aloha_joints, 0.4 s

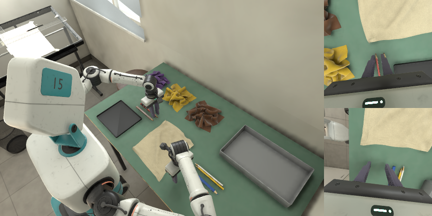R joints 101 62 -104 126 -88 84 -27, 361 -245 49, 0 1 -100, 100 1 0, 54. L joints 96 26 -100 80 96 -83 -36, 533 130 44, 1 0 -100, -100 -1 -1, 22. Torso joints 268. Base. Camera 82 -533 1025, 40 52 -76, 74 -67 -7
[1.668, 0.447, -1.753, 1.394, 1.676, -1.444, -0.632, 0.18, 1.762, 1.078, -1.808, 2.202, -1.534, 1.458, -0.469, 0.42, 0.268, 0.000, 0.000, 0.000]

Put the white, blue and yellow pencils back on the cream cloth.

[1.672, 0.610, -1.754, 1.526, 1.657, -1.446, -0.661, 0.21, 1.762, 1.091, -1.822, 1.937, -1.521, 1.463, -0.748, 0.55, 0.272, 0.000, 0.000, 0.000]
